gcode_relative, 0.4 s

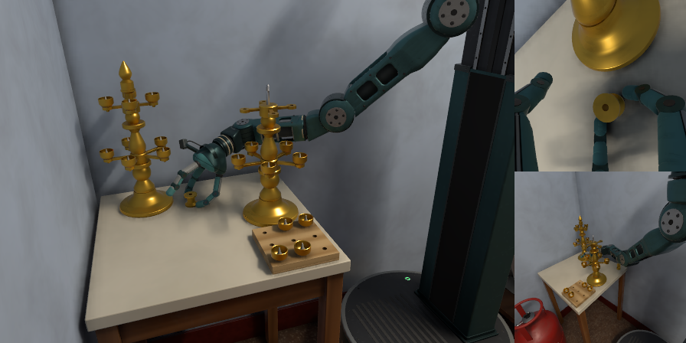R 691 -174 747, 58 18 -79, -66 -46 -59, 82, tips 0 -78 153, 37 21 153, -24 14 152. Base. Camera 782 815 1252, -25 -88 -41, -96 29 -3

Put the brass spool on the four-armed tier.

G91 G1 X0.0 Y0.0 Z0.0 A0.0 B0.0 C0.0 S68.7
M100 (index) -8.0 -5.2 0.1
M100 (middle) 9.5 -5.5 0.2
